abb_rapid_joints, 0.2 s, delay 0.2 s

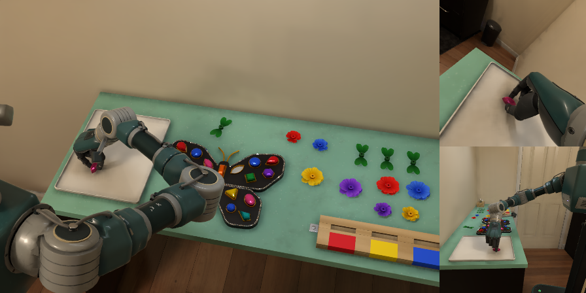R joints 63 16 -84 87 86 -54 -37, 455 158 799, 0 3 -100, -16 99 3, 6, tips 15 30 124, 16 58 126, 6 44 69, -10 40 61, -21 40 56. Torso joints 666. Base. Camera -218 -618 1967, 57 31 -76, 44 -90 -4
MoveAbsJ [62.9,16.4,-83.7,87.1,85.8,-53.7,-37.0], vmax, fine, tool0;
g_MoveTo 5.9;
Set_thumb [14.8,30.3,124.3];
Set_index [15.7,58.3,125.5];
Set_middle [6.5,44.0,69.0];
Set_ring [-9.9,39.9,61.3];
Set_little [-20.7,39.7,55.6];
Set_torso [666.3];
Set_base [0.0,0.0,0.0];

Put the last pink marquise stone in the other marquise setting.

MoveAbsJ [63.2,16.5,-83.5,87.4,86.0,-54.0,-36.9], vmax, fine, tool0;
g_MoveTo 0.0;
Set_thumb [15.9,41.9,121.4];
Set_index [17.0,46.7,121.7];
Set_middle [6.5,44.0,65.1];
Set_ring [-9.9,40.9,57.5];
Set_little [-20.9,39.9,52.9];
